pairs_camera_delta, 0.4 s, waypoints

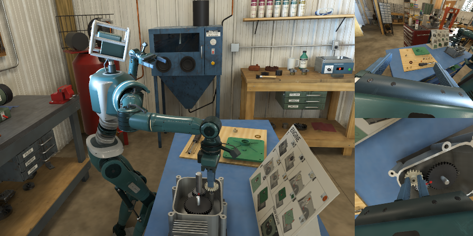R 120 223 928, 5 93 36, -31 36 -88, 19. L -120 -344 1667, 79 41 -45, -60 42 -68, 110. Base. Camera 682, -4 -93 -37

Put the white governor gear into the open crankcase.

R: position x=+0 y=+9 z=+4 rotation rx=+0.4 ry=-0.1 rz=+0.2 grip=-19 | L: position x=+0 y=+0 z=+0 | base forward=+0 left=+0 turn_left=+0.0
